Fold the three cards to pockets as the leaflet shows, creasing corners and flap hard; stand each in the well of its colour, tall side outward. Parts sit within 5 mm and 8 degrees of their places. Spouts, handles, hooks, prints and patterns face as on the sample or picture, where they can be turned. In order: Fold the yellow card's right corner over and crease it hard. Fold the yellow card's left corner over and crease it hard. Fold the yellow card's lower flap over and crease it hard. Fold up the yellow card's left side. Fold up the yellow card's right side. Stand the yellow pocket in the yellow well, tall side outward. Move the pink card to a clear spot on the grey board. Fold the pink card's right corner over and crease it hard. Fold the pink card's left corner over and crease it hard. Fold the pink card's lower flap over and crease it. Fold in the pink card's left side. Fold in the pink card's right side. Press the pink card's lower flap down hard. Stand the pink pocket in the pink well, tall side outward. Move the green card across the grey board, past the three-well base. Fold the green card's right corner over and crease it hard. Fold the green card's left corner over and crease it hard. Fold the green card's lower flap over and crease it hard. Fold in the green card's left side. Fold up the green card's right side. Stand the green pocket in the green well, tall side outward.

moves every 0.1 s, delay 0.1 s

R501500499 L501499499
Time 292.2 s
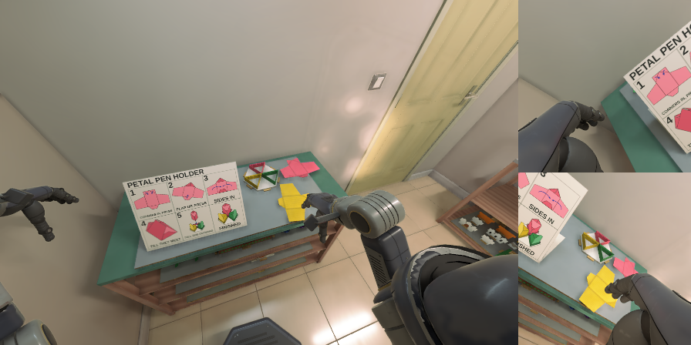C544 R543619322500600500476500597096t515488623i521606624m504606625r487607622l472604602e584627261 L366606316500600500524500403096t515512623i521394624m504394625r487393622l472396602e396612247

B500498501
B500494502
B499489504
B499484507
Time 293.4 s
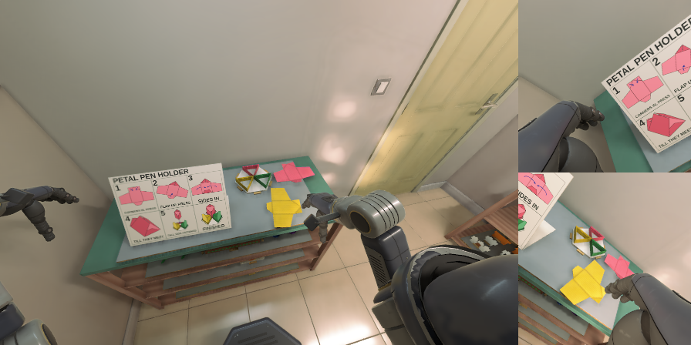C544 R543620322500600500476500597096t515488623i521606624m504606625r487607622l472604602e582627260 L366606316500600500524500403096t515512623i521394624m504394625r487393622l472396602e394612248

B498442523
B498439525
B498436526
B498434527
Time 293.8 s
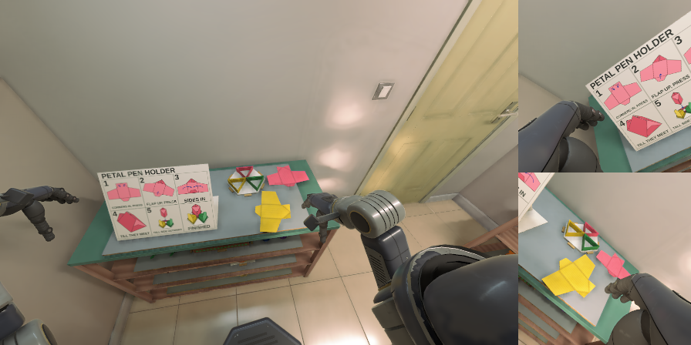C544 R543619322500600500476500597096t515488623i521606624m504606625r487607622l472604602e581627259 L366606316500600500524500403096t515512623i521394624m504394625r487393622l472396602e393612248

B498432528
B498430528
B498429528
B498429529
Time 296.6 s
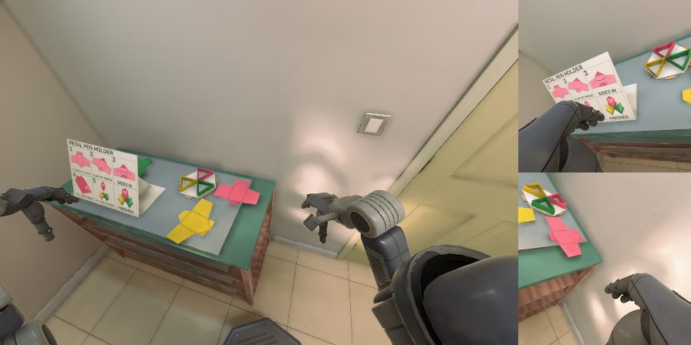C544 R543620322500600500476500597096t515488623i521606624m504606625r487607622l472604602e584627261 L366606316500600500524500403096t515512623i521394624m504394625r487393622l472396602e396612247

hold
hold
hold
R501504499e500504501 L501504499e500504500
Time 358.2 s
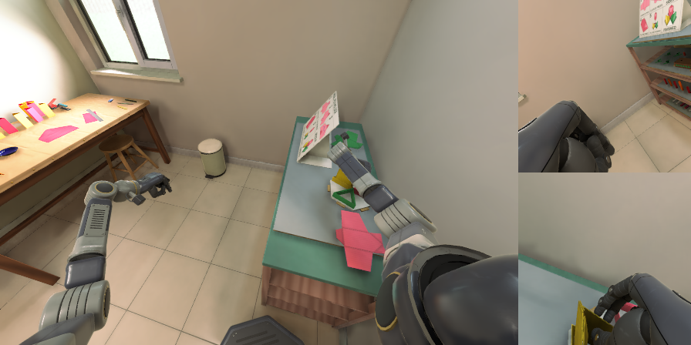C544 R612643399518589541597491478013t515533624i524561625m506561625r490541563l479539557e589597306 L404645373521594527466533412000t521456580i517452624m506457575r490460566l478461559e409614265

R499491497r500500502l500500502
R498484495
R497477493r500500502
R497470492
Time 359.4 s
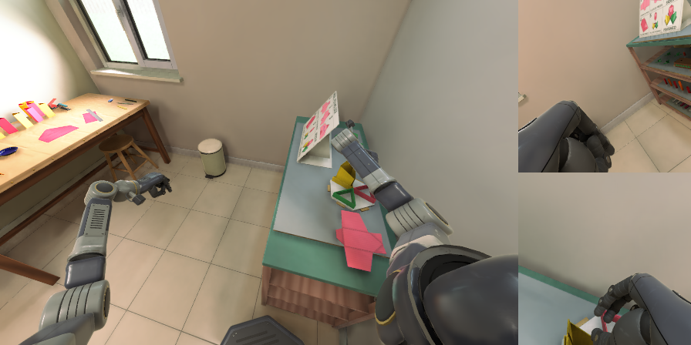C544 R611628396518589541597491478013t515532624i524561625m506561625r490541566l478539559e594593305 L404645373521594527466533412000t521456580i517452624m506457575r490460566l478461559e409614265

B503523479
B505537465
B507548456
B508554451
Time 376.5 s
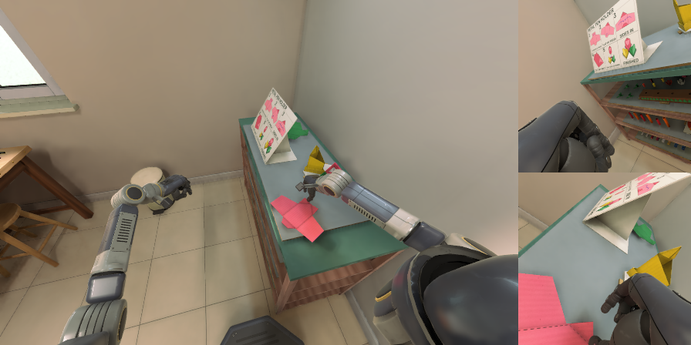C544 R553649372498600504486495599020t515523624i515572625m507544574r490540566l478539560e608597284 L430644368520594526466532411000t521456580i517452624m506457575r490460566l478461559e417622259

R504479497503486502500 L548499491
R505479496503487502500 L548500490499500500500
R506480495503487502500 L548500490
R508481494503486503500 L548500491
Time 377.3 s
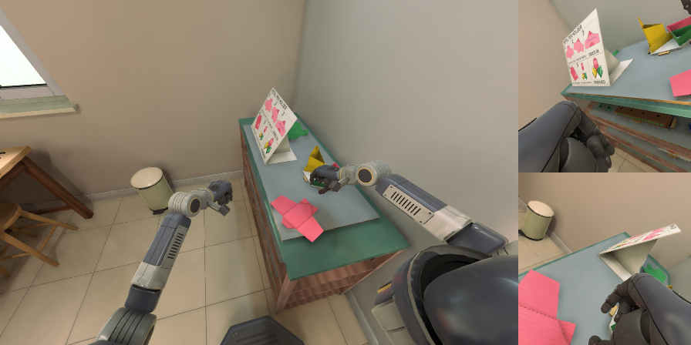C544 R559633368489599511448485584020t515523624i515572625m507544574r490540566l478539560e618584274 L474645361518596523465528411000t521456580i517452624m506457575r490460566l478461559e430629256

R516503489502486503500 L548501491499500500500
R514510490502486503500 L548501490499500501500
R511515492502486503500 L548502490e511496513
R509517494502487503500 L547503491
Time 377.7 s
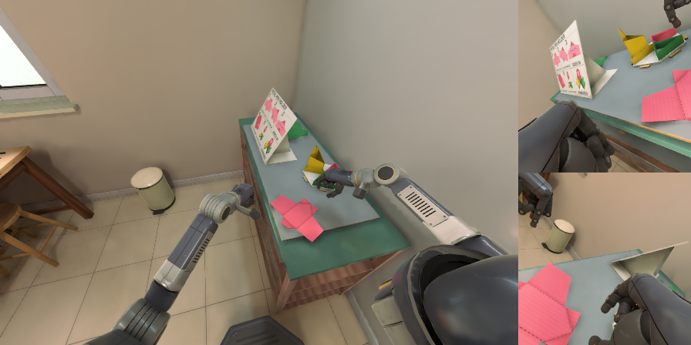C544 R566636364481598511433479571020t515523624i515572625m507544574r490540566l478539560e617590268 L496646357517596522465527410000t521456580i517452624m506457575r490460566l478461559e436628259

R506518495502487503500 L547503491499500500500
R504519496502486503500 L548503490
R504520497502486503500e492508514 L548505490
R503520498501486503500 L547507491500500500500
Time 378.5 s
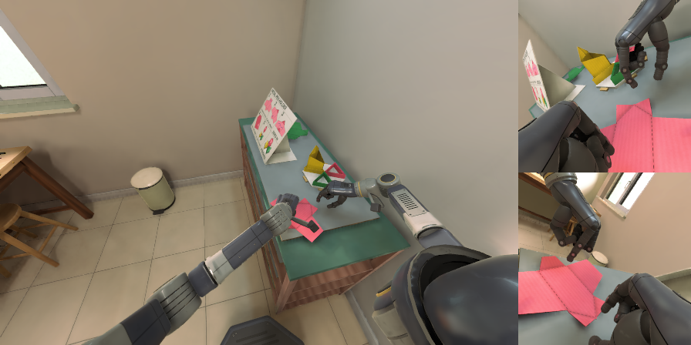C544 R569653362467594504413468537020t515523624i515572625m507544574r490540566l478539560e608600277 L535653350515597520465524410000t521456580i517452624m506457575r490460566l478461559e453623271

L502501498
hold
hold
hold
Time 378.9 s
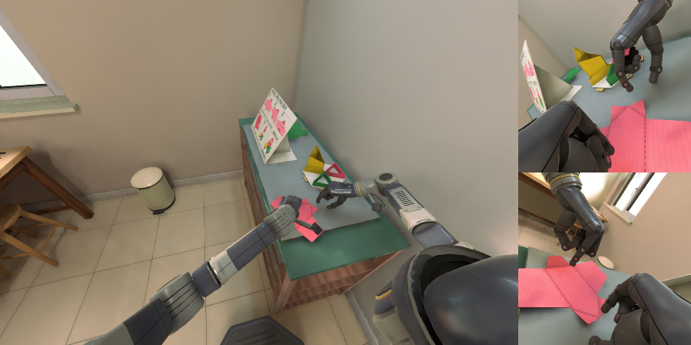C544 R569654362466594502412467533020t515523624i515572625m507544574r490540566l478539560e607600281 L536654350515597520465524410000t521456580i517452624m506457575r490460566l478461559e455622271

R499499499
hold
L498499499
hold
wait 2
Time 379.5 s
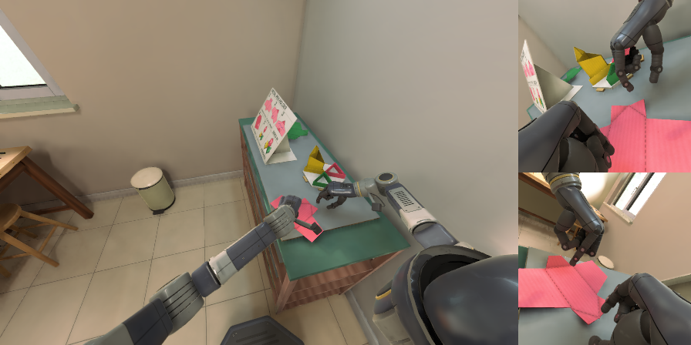C544 R569654362466594502412467534020t515523624i515572625m507544574r490540566l478539560e607600281 L536654350515597520465524410000t521456580i517452624m506457575r490460566l478461559e454622271

Rt505501501i500504500m500500501
Rt529515498i500520500m499502517r500500505l501500501
Rt548535486i503548490m497527545r498509535l500500514
Rt547554469i507557479m497578545r494551554l492523540
Rt521562456i509549473m499600516r493595532l482564537
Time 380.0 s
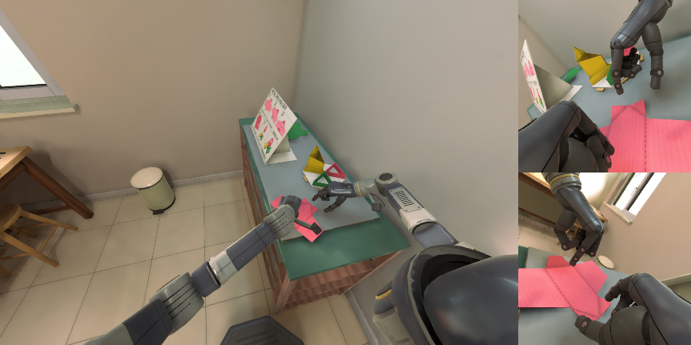C544 R569654362466594502412467534021t553543619i516605622m504554607r490541587l479538568e607600281 L536654350515597520465524410000t521456580i517452624m506457575r490460566l478461559e454622271

Rt495551461i509525482m501584483r492595497l478581510
Rt487530477i506512489r499559477l486562487
Rt493510493i502500500m500512489r500520484l497522488
Rt497493506i494479518m499481513r501496503l501505496
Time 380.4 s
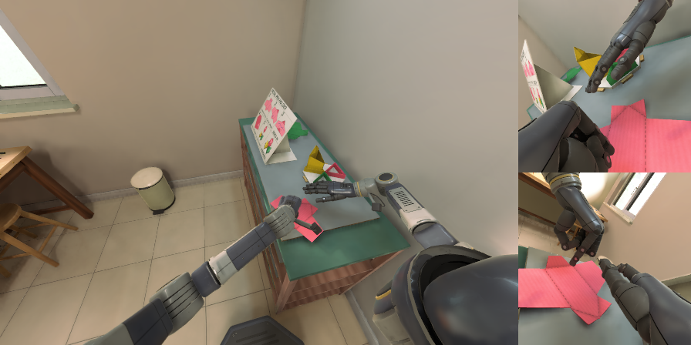C544 R569654362466594502412467534030t560602575i526641599m504652604r482642601l458618590e607600281 L536654350515597520465524410000t521456580i517452624m506457575r490460566l478461559e454622271

Rt493478513i490444530m499431520r503451521l502483510
Rt482464512i492418523m501400490r506409502l511442510
Rt469456501i497430508m503418459r507410464l517423481
Rt472463496i500461498m502459452r505446451l515440463
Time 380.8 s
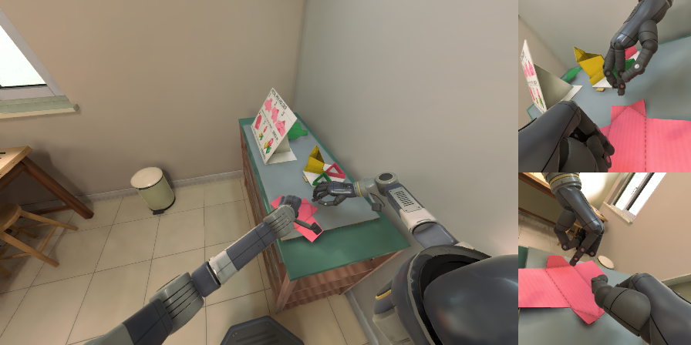C544 R569654362466594502412467534000t547576588i516576629m505565614r487572615l466581604e607600281 L536654350515597520465524410000t521456580i517452624m506457575r490460566l478461559e454622271

Rt480478495l509477461
Rt491490497i500496499l504497482
Rt496495497i500496499m500499497r500499494l501500493
R499502499t498497498i501496499r500500495 L499506499
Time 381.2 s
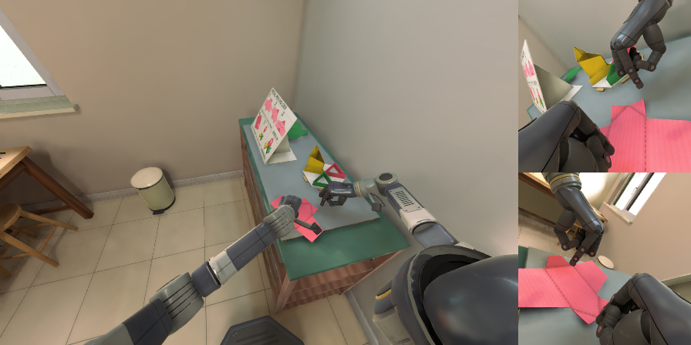C544 R569654362466594502412467534000t523547582i517552625m506544575r490540571l477539561e607600281 L536654350515597520465524410000t521456580i517452624m506457575r490460566l478461559e454622271

R499507499t498498498i501497499 L499516500
R499510499 L499521500
R499510499i500499500 L499518499
R498511499 L499511499500500500500
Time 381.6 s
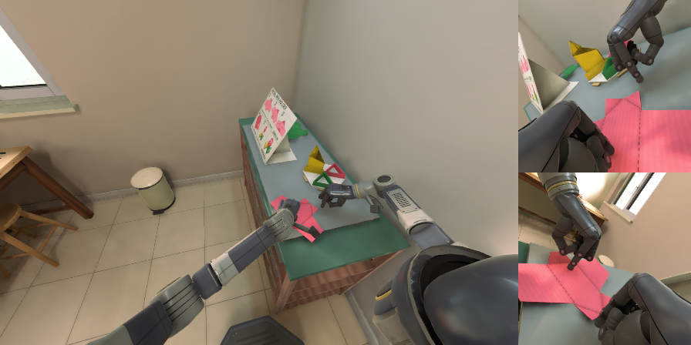C544 R569657362466594502412467534000t521544580i518548624m506543574r490540566l478538560e606601281 L536661350515597520465524410000t521456580i517452624m506457575r490460566l478461559e455623270

R499513499 L499506498i500499500
R498510500e497502504
R495504500e499500502
R494499500
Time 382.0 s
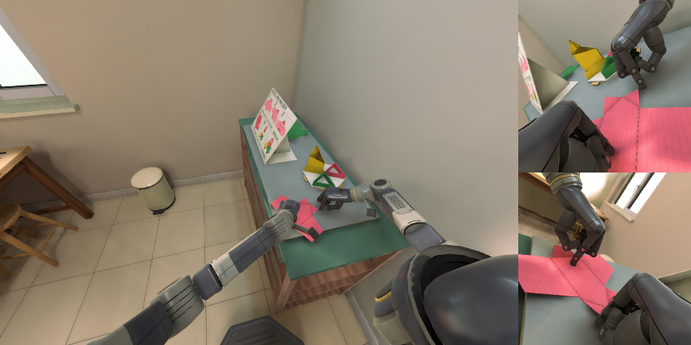C544 R569662363466594502412467534000t521544580i517548625m506543574r490540566l478538560e604603283 L536662351516597521465525410000t521456580i518454624m506457575r490460566l478461559e455623270

R495497499 Li500499501
R495495499 L499505497
R494493499500500501500 Li499497501
R492493500i499502501
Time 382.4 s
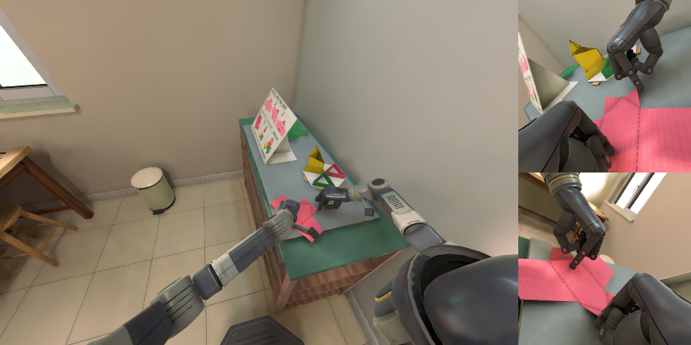C544 R567661363466594502412467534000t521544580i518546624m506543574r490540566l478538560e605603282 L536662351516597521465525410000t521456580i518453624m506457575r490460566l478461559e455623270

R489493500i499503501 Li499497501
R487495500
R485496501i499503501
R486499501
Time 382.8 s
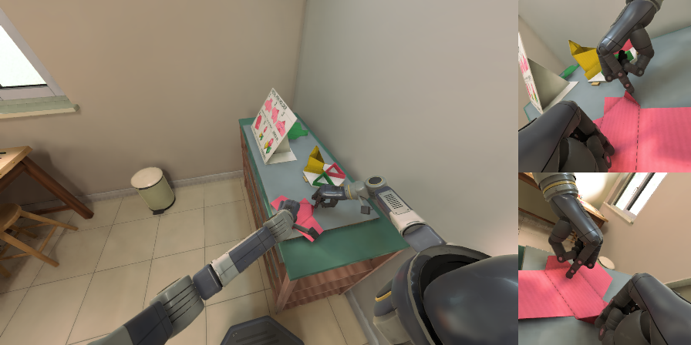C544 R562658363466594502412467534000t521544580i517548624m506543574r490540566l478538560e605603282 L536662351516597521465525410000t521456580i517453624m506457575r490460566l478461559e455623270

R490503500e499500502 Li499497501
R494504500
R497502500 Li499496501
hold
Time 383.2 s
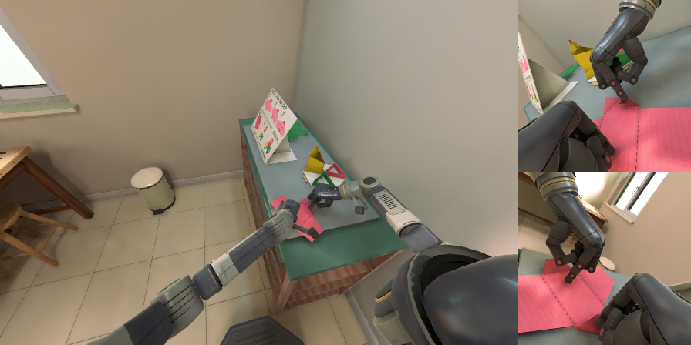C544 R558659363466594502412467533000t521544580i517548625m506543574r490540566l478538560e604604283 L536662351516597521465525410000t521456580i517453624m506457575r490460566l478461559e455623270

hold
hold
R502501499 Li499495502
R505502499
R505502499
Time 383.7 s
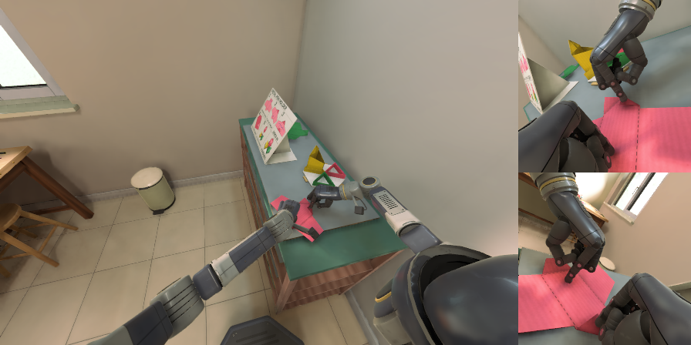C544 R558660363465594502412467534000t521544580i517549625m506543574r490540566l478538560e604604283 L536662351516597521465525410000t521456580i517453624m506457575r490460566l478461559e455623270

R503501499
R501501499i500499500
R501501499
R500504499
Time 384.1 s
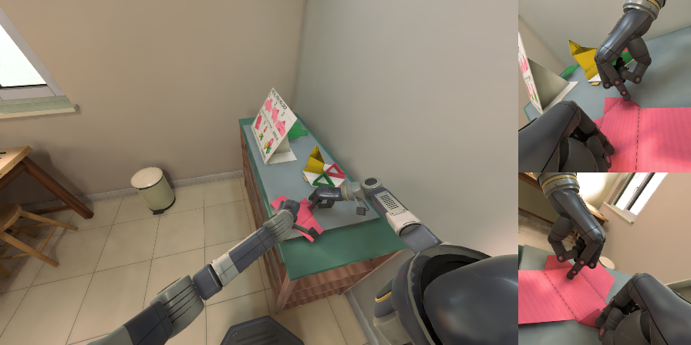C544 R560660363465594503412467534000t521544580i517549625m506543574r490540566l478538560e604604283 L536662351516597521465525410000t521456580i517452624m506457575r490460566l478461559e455623270

R500507500
R500510500i500499500
R500512499 Li499496501
R500513499 Li499496501
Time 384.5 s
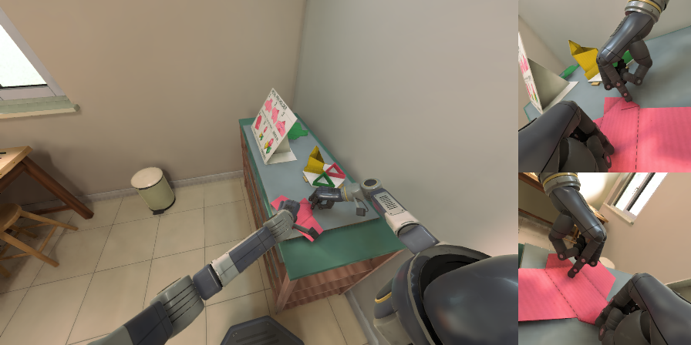C544 R560662364465593503412466533000t521544580i517549625m506543574r490540566l478538560e603605284 L536662351516597521465525410000t521456580i517451625m506457575r490460566l478461559e455623271

Li499496501
Li500498501
Li500499501
Li499495501
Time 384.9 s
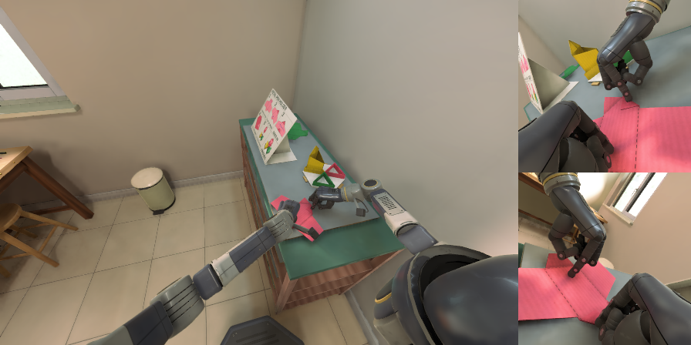C544 R560662364464593503412465533000t521544580i517548625m506543574r490540566l478538560e603605284 L537662352516597521465525410000t521456580i517451625m506457575r490460566l478461559e455623271

Li500499500
Li499497501
Li500500501
Li499496501
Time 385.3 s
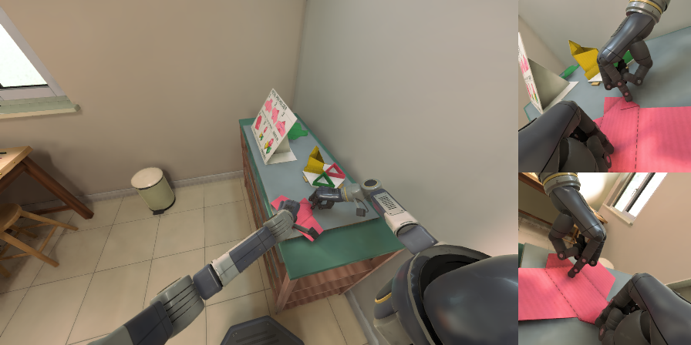C544 R560662364464593503412465533000t521544580i517548625m506543574r490540566l478538560e603605284 L537662352516596521465525410000t521456580i517451625m506457575r490460566l478461559e455623271

Li500499500
Li500497501
Li499495501
Li500501500
Li499497500
Li501503499
Ri500501500 Li500500499
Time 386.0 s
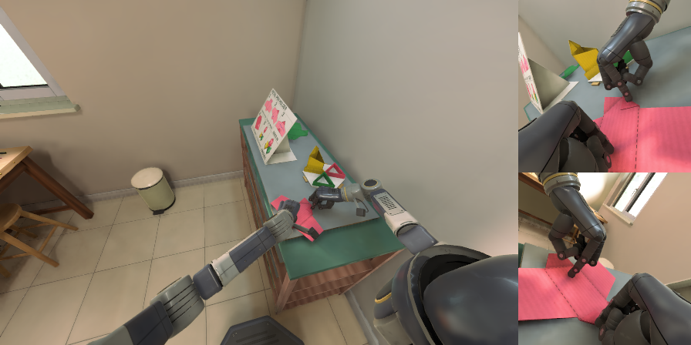C544 R560662364464593503412465533000t521544580i517548625m506543574r490540566l478538560e603605284 L537662352516597521465525410000t521456580i517451625m506457575r490460566l478461559e455623271

Li501505498
Li501506498
Ri500501500 Li501507498
Li501508497
Li501505498
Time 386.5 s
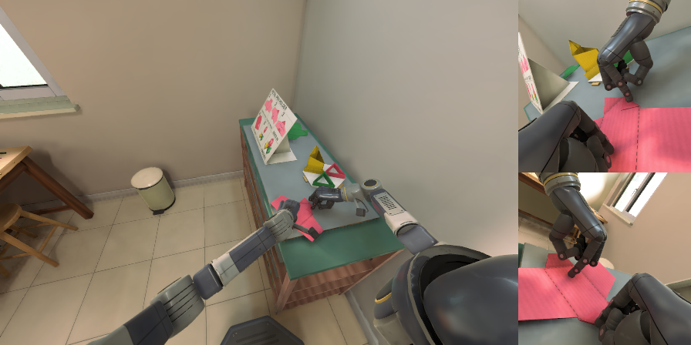C544 R560662364464593503412465533000t521544580i517548624m506543574r490540566l478538560e603605284 L537662352516596521465525410000t521456580i517452624m506457575r490460566l478461559e455623271

Li501507497
Ri499501500 Li501507497
Li501508497
R500510499 Li502508497
R501501499 Li502509496
R500489502 Li502510495
R494479516i499502500e502487514 Li501509495
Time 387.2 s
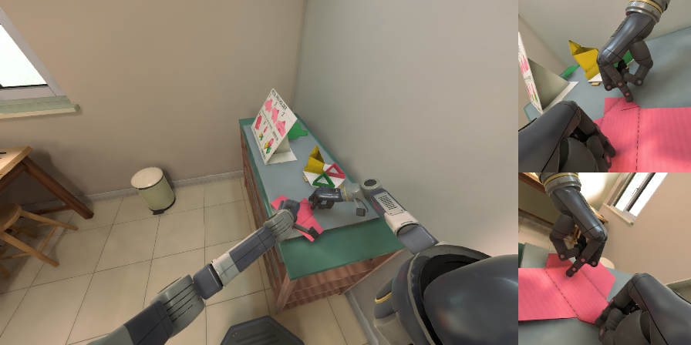C544 R560662364465594503412466533000t521544580i517547624m506543574r490540566l478538560e603605283 L537662352516596521465525410000t521456580i519457623m506457575r490460566l478461559e455623271

R489476531i500501500e495482531
R486486537e484485540 Li501505498
R486497535e477489539
R491509521i500501500
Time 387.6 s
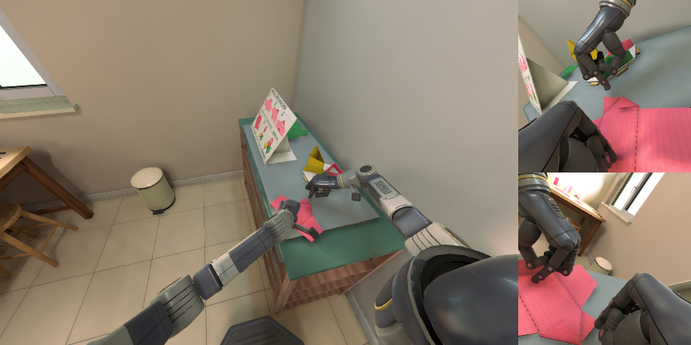C544 R556654375465594502412467533000t521544580i518545624m506543574r490540566l478538560e600599294 L536662351516597521465525410000t521456580i519464619m506457575r490460566l478461559e455623270

R497517506 Li500502499
R500518499i500501500 Li500501500
R499514498 Li500499500
R499508495i500501500 Li500499500
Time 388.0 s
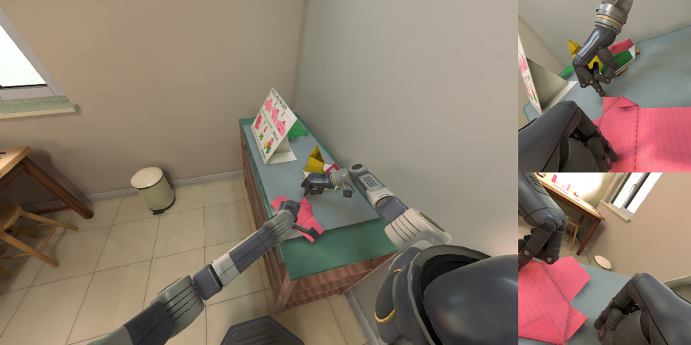C544 R554660381465594502412467534000t521544580i518545623m506543574r490540566l478538560e593599301 L537662351516597520465525410000t521457581i519463620m506457575r490460566l478461559e455623270

R499502493
R499498493 Li499499501
R499495494 Li499497501
R499494494 Li499498501
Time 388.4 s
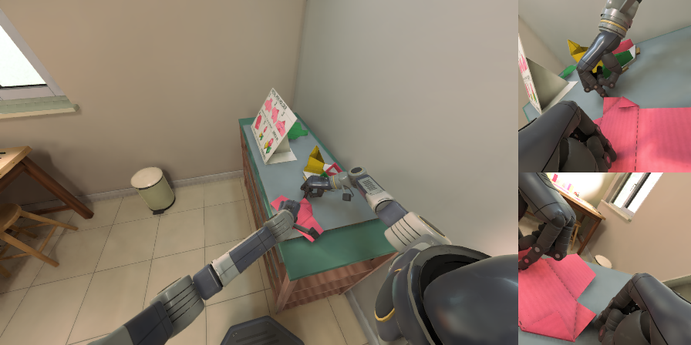C544 R554662379465594502412467534000t521544580i518545623m506543574r490540566l478538560e594601299 L537662351516597520465525410000t521456580i519463620m506457575r490460566l478461559e455623270

R499494494i500501500
R499493492 Li498497502
R499493488
R498495485e511501486 Li499497501
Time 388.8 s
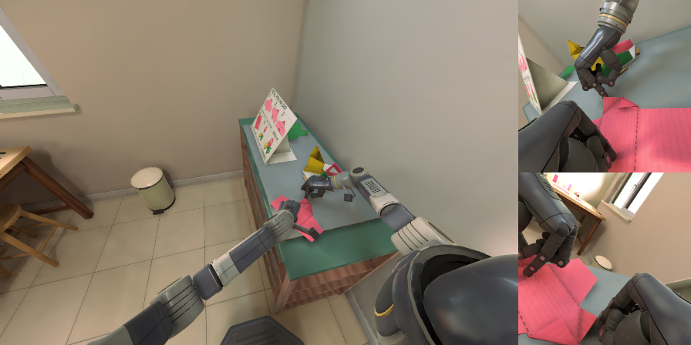C544 R554659376466594503412467534000t521544580i518545623m506543574r490540566l478538560e597601295 L537662351516597520465525410000t521456580i519462620m506457575r490460566l478461559e455623270

R497498484
R498502486i499501501 Li498496501
R498505487i499502501 Li497494503
R498503492i499504501 Li497493503
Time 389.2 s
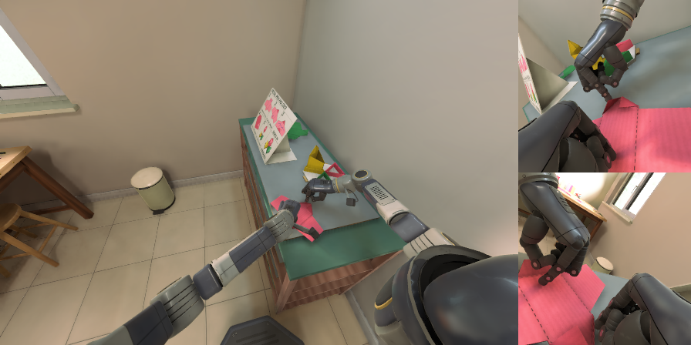C544 R553658370465594503412467534000t521544580i518545623m506543574r490540566l478538560e601602289 L537662351516597520465525410000t521456580i519461620m506457575r490460566l478461559e455623270

Ri499504501
R500500499 Li498495502
Ri499505502 Li498496501
Ri499505502 Li498495501
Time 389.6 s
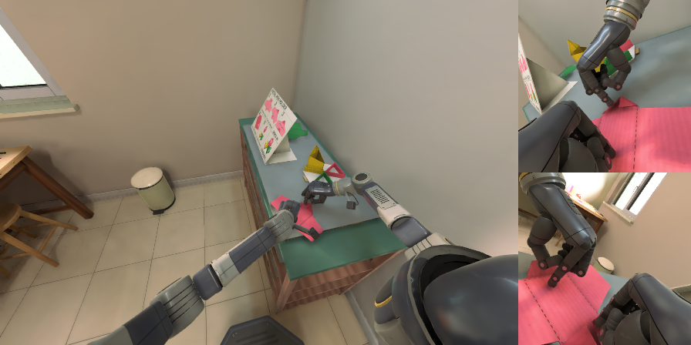C544 R553659368465594503412467534000t521544580i517549625m506543574r490540566l478538560e601603288 L537662351516597520465525410000t521457581i518458622m506457575r490460566l478461559e455623270

hold
R499500500i499500500 Li497493502
Ri500497499 Li497493502
R499500499i500497499 Li497493502
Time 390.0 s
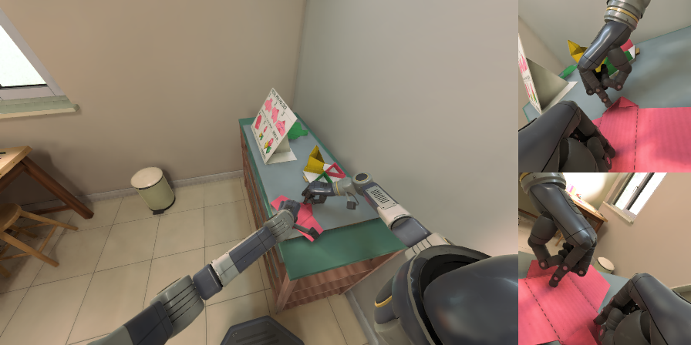C544 R553659368465594502412467534000t521544580i516553626m506543574r490540566l478538560e601603288 L537662351516597520465525410000t521457581i518457623m506457575r490460566l478461559e455623270

R499500499i500497499 Li497492502
L498505499499500501500i496492502
Li496492502
Li496491502
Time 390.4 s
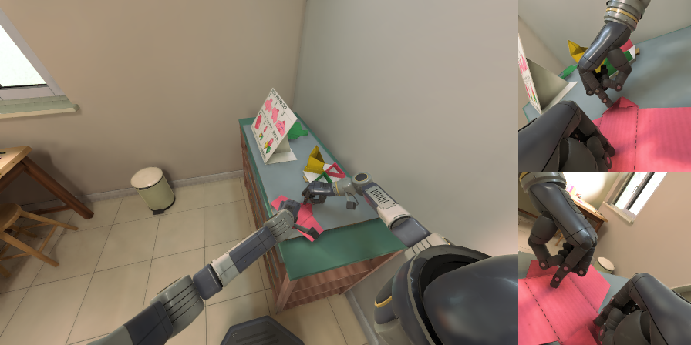C544 R553659368465594502412467534000t521544580i517550625m506543574r490540566l478538560e601604288 L537662351516597520464525410000t521457580i518455624m506457575r490460566l478461559e455623270

Ri500498499
R500501501 Li496491502
R500503503i500496499 Li496490502
R500502504i500501500
